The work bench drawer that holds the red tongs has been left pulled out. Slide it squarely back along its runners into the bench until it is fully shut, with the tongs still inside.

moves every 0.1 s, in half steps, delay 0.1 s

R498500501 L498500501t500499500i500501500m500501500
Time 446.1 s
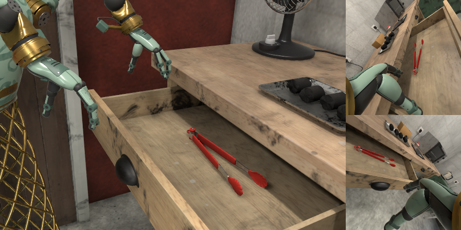C526 R456573392500600500596500471081t513490603i518589604m503590605e396502366 L487577469500600500404500529080t513510603i518411604m503410605e439508519

L494500493502504499500t500495501i500505501m500505500
L487500481503510497500t500496501i500506501
R498500499 L476502465507518494500t500492501i500507501m500505500
L468502451509526494500i500506500m500505500
L464502443509532494500t500495500i500505500m500505500
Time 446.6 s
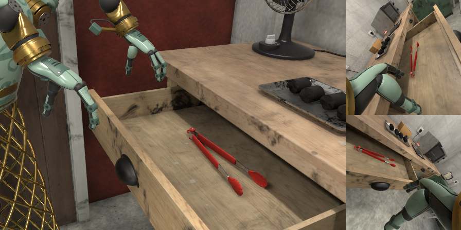C526 R456573392499600500596500471081t513490603i518589604m503590605e396502367 L483577463503600504408501539074t513504605i518419606m503416605e440507516

L459504441508534492500t500496500i500504500m500505500
L457506439508534492500t500496500i500505500m500505500
L457506441510534491500t500495500m500505500
L455506442508534490500i500504500m500505500
L455508442508534490500t500496500i500505500m500505500
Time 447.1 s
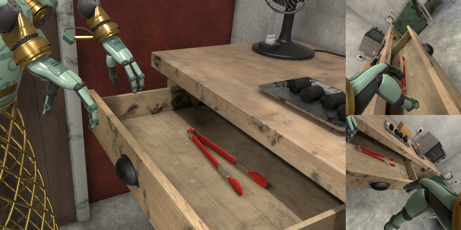C526 R456573392500600500596500471081t513490603i518589604m503590605e396502367 L473579447514598511425503566059t513497605i518426605m504424605e443503504

L454512444508534490500t500496500m500505500e515504448
L454514446507534488500t500496500i500505500m500505500e515508448
L455520450507534488500t500496500i500505500m500505500e511510443
L456528452509532487500t500496500i500505500m500505500e512516437
L464540458511530487500t500496500i500505500m500505500
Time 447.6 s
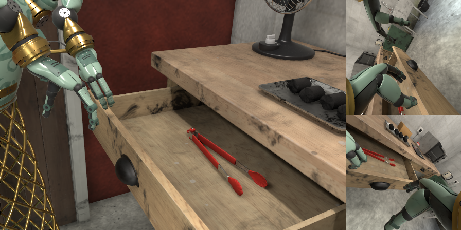C526 R456573392500600500596500471081t513490603i518589604m503590605e396502367 L461583431529595512451504587047t513492605i518433605m504431605e445503488

L475556468515530486500t500496500i500505500m500505500
L484564478517526485500t500496500i500505500m500505500
L492564488514520484500t500496500i500506500m500505500
L496554495513514486500t500496500i500506500m500505500
L498540499509510489500t500495500i500506500m500505500
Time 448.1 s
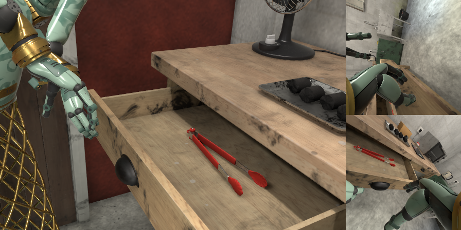C526 R456573392500600500596500471081t513490603i518589604m503590605e396502367 L457599424546587517473496596033t513486605i518441606m504439605e448513468

L498524501504506493500t500495500i500506500m500505500
Lt500495500i500506500m500505500
Lt500495500i500506500m500505500
Lt500495500i500506500m500505500
Lt500495500i500506500m500505500
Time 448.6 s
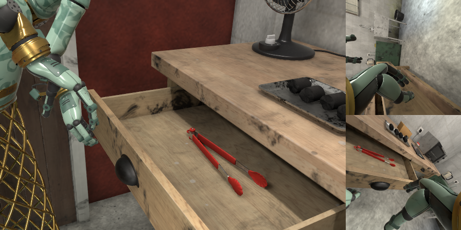C526 R456573392500600500596500471081t513490603i518589604m503590605e396502367 L457603423550585518476493597019t513479605i518450606m504446605e448518463

Lt500495500i500506500m500505500
Lt500494500i500506500m500505500
L499500504t500494500m500505500
Lt500494500i500503499m500505500
Lt499494500m500505500
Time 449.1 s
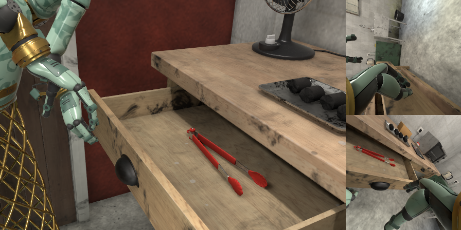C526 R456573392500600500596500471081t513490603i518589604m503590605e396502367 L457603424550585518476493597003t513471605i518458605m504454606e448517463

Lt499494500m500504500
Lt500493500
L499500504t501493498i500501500m500502499
L506500509501500498500t501495498i500499500
L518498512503500495500t501497498
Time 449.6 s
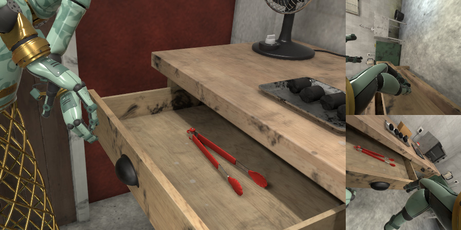C526 R456573392500600500596500471081t513490603i518589604m503590605e396502367 L457603424550585518476493597000t512467605i518459605m504458605e448517463

L525498514504498493500t501495498i500502499
L528500517504498493500i500504499m500501500
L528500517504498491500t500495499
L530498519505498488500e506502507
L542500524508496483500e508506506
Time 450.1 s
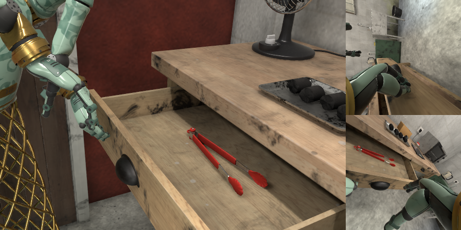C526 R455573391500600500596500471081t513490603i518589604m503590605e396502367 L464603428556580522475491596000t512466605i518458605m504459605e449517465

L556502532509498479500i499502499
R504500505 L567502540510498475500t501496499
R502500506 L576502544511498470500
L580502544512496468500
L579502545513496465500
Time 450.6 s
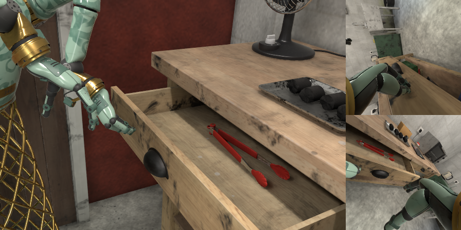C526 R456573392500600500596500471081t513490603i518589604m503590605e397502367 L480603436571564530471488595000t512466605i517460605m504459605e451520465

L579502545515496465500
L579502545516496467500t501496498i501500500
L579502545516496467500
L579504545516496467500e518546505
L579504545516496469500t501495498i500501499e516548506
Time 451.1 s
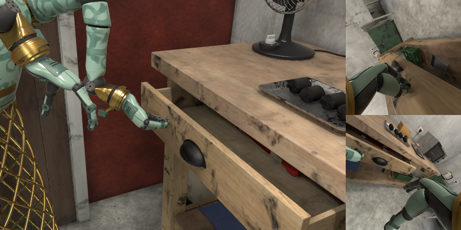C526 R455573392500600500596500471081t513490603i518589604m503590605e396502367 L501603447586534539464484592000t512467605i518460605m504460604e454528463

L577504546516496469500t501486495i499506497m500502499e511548503
L571502541517496471500t504472485i498516491m500507496e509550504
L564502538518496474500t507460474i496525484m501512493
L559502534517498477500t507462474
L552502530513498480500t508466476m502510494
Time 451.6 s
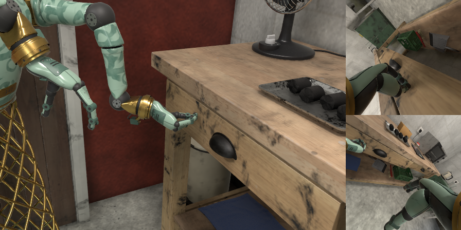C526 R455573392500600500596500471081t513490603i518589604m503590605e396502367 L520604457589503545457480588000t511459602i517462604m503461603e457542465

R501500502 L545500527510498485500t507469477i497522485
L538500525509500487500t507472481i497519488m501509494
L528500519508500490500
L521498517507500494500t507470480i497519487m501510494
L516498514505500495500t507469478i497521486m501511493
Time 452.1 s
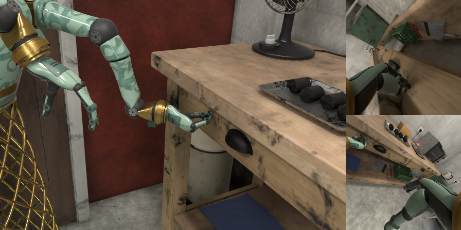C526 R456573392500600500596500471081t513490603i518589604m503590605e396502367 L529604462588488545453477586000t511459602i518463604m504461604e458552468

L514498513503500495500t507468477i497522485
L514498513503500495500
L516496514t506474483i498517490m501509495
L516496514t504480488i499512494m501506497
Lt502487493i500507497m500504499
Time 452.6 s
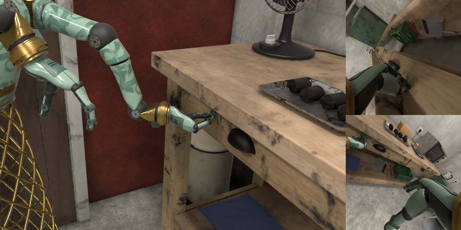C526 R455573391500600500596500471081t513490603i518589604m503590605e396502367 L531604463588484544453476585000t511459602i517464603m503461604e458555469

Lt500498499i502498501m499499501
R503502503 L516494512501500496500t500502500i504496502m499498502
Lt502501499m500498501
Lt501502499i504495502
L515500517t500501499m499498501
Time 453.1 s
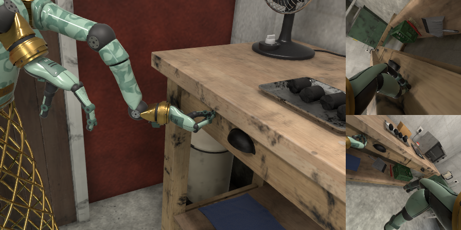C526 R455573391500600500596500471081t513490603i518589604m503590605e397502367 L531603462588483544453476585000t510462602i518465603m502459605e458555469

L508500514t500501500i503493503m499497502
L486502504t499514503i505482505m498485505
L460502490t498536503i505463505m497466505
L435498468t500545501i502452500m500454500
L419494454t502535498i499462497m501468498
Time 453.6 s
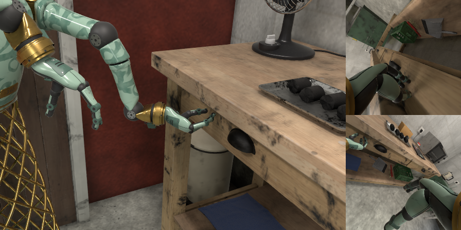C526 R457574393499600500596501471081t513490603i518589604m503590605e398502368 L526604462588484545453476585031t509483605i523442609m500437611e457553467

L416494450t502521497i497477495m503482496e490490480
L424496458t502509498i497491497m502493497e499498498
R501500504 L445498473t501503499i497497499e500502500
L465502487m501498499e497504497
L482502496t501500500
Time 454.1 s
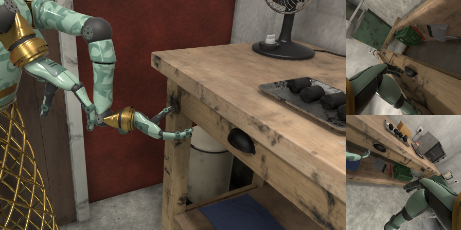C526 R455573391500600500596500471081t513490603i518589604m503590605e395502366 L508603451588483544453476585080t511511603i520410604m502410606e455550462

hold
Li499500500
Lt501499501m501500499
hold
hold
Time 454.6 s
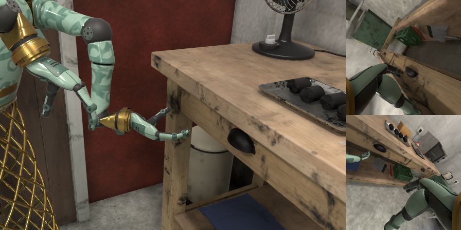C526 R455573392500600500596500471081t513490603i518589604m503590605e396502367 L506604450588483544453476585080t512511603i518411604m503410606e455550461

hold
hold
hold
hold
hold
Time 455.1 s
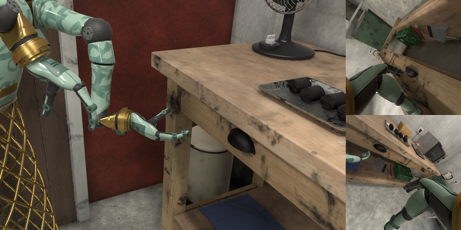C526 R456573392500600500596500471081t513490603i518589604m503590605e396502367 L507604450588483544453476585080t513510603i518410604m504410605e455550461

hold
hold
hold
hold
hold
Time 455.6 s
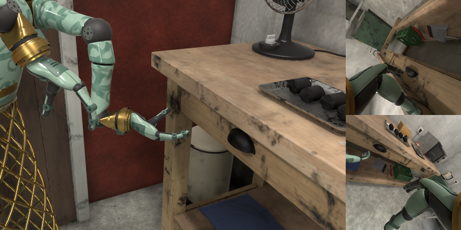C526 R456573392500600500596500471081t513490603i518589604m503590605e396502367 L507604450588483544453476585080t513510603i518410604m504410605e455550461

done
